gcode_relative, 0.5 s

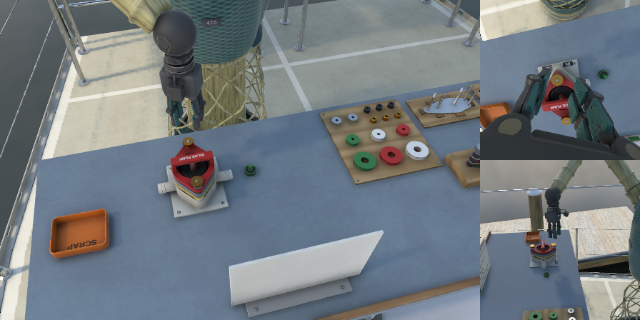R 618 -79 193, 0 0 -100, 34 94 0, 41. Base. Camera 1305 -17 879, -62 6 -78, 10 100 0

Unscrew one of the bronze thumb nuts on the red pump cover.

G91 G1 X0.0 Y-0.3 Z-4.6 A0.3 B0.1 C-2.9 S40.9
